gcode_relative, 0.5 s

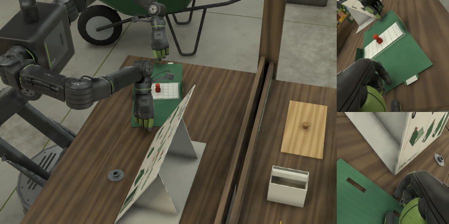R 513 -128 -3, -3 9 -100, 31 -95 -10, 18, tips 16 24 107, 17 70 107, 6 44 75, -10 40 66, -21 39 60. L 420 274 9, 3 -8 -100, -32 94 -8, 17, tips 17 -25 106, 17 -70 107, 6 -43 75, -10 -40 66, -21 -39 59. Base. Camera 1008 -1416 1248, -23 72 -65, 96 28 -4

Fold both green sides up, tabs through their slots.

T1 G91 G1 X-5.4 Y22.1 Z-0.1 A-0.1 B-0.1 C0.2 S17.3
T2 G91 G1 X1.8 Y-4.9 Z-13.2 A0.0 B0.0 C0.0 S16.6
